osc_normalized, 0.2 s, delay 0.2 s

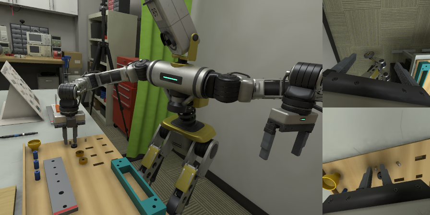R 429 -242 34, 0 0 -100, -97 25 0, 24. L 170 450 206, 0 0 -100, 86 -51 0, 110. Base. Camera 743 481 441, -74 -60 -30, -65 75 11

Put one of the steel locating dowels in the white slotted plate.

[-0.001, 0.001, 0.004, 0.005, -0.015, 0.001, 1.00, 0.000, 0.000, 0.000, 0.000, 0.000, 0.000, -1.00, 0.000, 0.000, 0.000]
